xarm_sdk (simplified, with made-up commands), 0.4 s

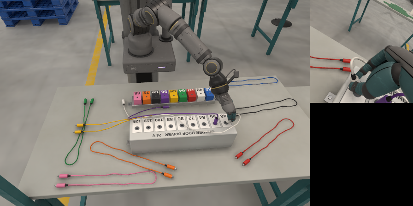R 593 347 132, 0 35 -94, 100 0 0, 3, tips 13 29 104, 13 50 105, 6 38 53. Base. Camera 1085 19 748, -69 4 -72, 7 100 -1
arm.set_servo_cartesian([593.4, 347.1, 132.4, -179.9, -20.5, 90.0])
arm.set_gripper_position(30)
arm.move_thumb(13.0, 28.7, 104.2)
arm.move_index(13.1, 50.3, 105.2)
arm.move_middle(5.7, 38.0, 52.5)
base.move(0.0, 0.0, 0.0)

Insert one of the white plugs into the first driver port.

arm.set_servo_cartesian([593.1, 329.2, 133.8, -180.0, -16.8, 90.0])
arm.set_gripper_position(0)
arm.move_thumb(13.4, 40.7, 100.2)
arm.move_index(15.1, 39.3, 101.2)
arm.move_middle(5.7, 38.1, 52.5)
base.move(0.1, -0.1, 0.0)
